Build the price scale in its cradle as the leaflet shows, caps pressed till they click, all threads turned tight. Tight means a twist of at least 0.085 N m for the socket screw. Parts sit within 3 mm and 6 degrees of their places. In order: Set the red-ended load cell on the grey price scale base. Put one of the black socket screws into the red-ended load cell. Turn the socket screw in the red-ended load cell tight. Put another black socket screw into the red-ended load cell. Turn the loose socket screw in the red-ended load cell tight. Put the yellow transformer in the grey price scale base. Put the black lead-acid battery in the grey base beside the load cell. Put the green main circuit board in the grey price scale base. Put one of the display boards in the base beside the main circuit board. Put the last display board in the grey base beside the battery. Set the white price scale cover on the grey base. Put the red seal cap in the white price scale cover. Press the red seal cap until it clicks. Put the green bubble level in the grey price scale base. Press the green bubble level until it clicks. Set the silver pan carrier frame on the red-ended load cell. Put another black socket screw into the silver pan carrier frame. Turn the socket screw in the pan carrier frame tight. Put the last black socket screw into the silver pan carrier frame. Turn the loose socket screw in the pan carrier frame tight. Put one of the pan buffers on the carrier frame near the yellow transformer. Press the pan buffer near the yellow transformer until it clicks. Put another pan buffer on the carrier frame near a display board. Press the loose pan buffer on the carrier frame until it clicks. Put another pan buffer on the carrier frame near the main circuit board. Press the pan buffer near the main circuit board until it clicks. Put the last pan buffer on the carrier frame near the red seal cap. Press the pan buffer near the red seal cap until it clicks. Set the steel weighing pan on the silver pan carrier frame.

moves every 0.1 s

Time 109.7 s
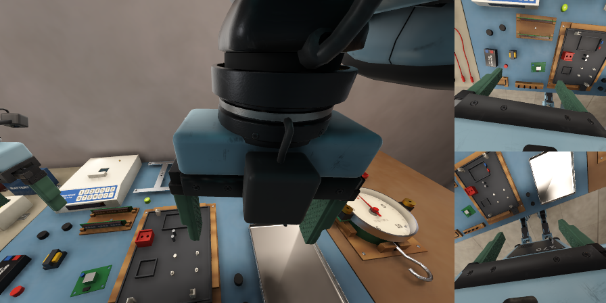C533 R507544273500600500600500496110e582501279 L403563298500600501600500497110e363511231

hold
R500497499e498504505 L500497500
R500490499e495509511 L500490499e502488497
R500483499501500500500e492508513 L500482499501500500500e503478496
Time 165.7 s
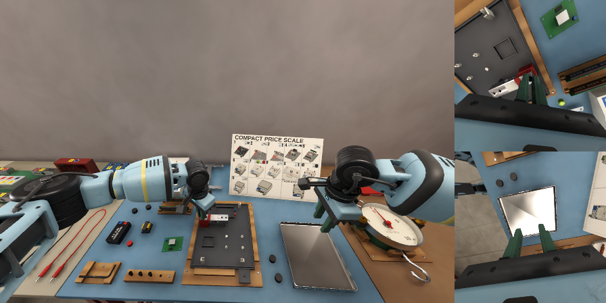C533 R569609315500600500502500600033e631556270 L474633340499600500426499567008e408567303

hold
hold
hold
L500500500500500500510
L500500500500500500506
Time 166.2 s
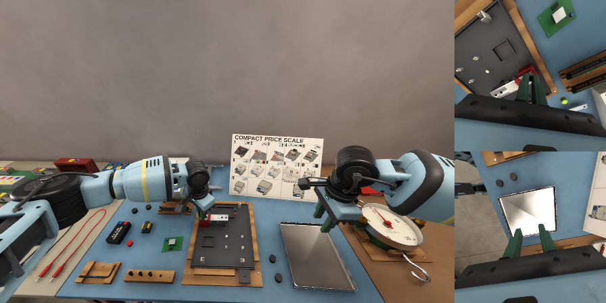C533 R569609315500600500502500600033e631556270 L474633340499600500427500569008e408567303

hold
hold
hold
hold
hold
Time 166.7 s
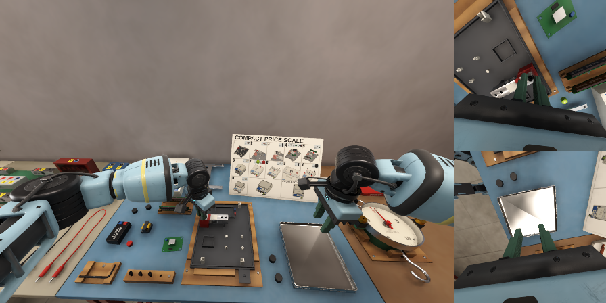C533 R569609315500600500502500600033e631556270 L474633340499600500427500569014e408567303

L500493500
L499485499500498500500
L496480495500494500500
L492483489500489500505e486489497
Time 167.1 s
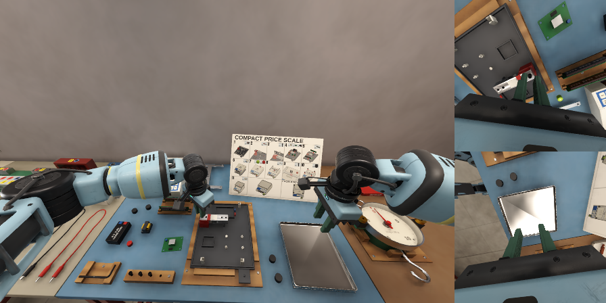C533 R569609315500600500502500600033e631556270 L474628339500600500424500565014e406565303

L486491482500481500500e480493493
L481500477500475500500
L479504474500471500500
L478505472499470500500
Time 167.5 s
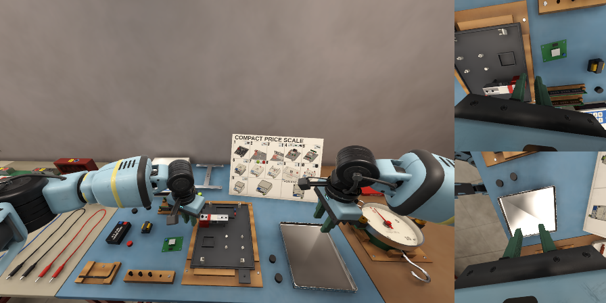C533 R569608315500600500502500600033e631556270 L465627328500600500405500530019e397564298

L478504472499469500500
L478505471500469500500
L478505472500470500500
L477505471499469500500e476501480
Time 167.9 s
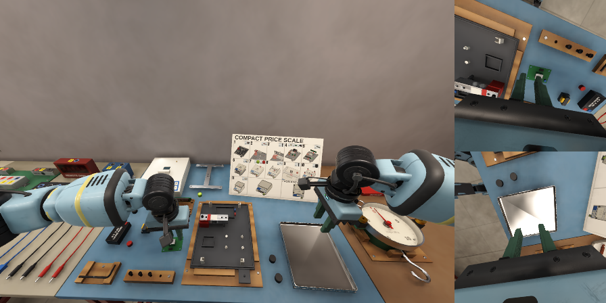C533 R569608315500600500502500600033e631556270 L455629316500600501401500485019e385566290

L478505472499469501500
L478505472499469501500
L478505472499470500500
L478505473500471500500
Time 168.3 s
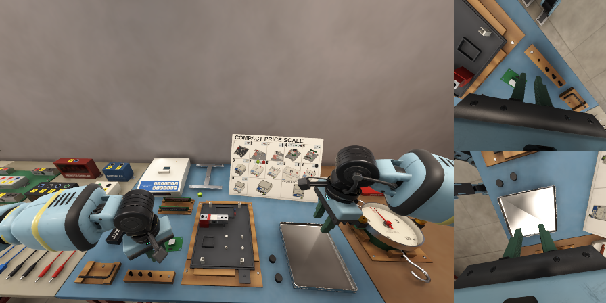C533 R569609315500600500502500600033e631556270 L446631304500600500418500443019e375567280

L482508476500475500500
L486511482500480500500
L492514489499488501500
L497515495499494501500
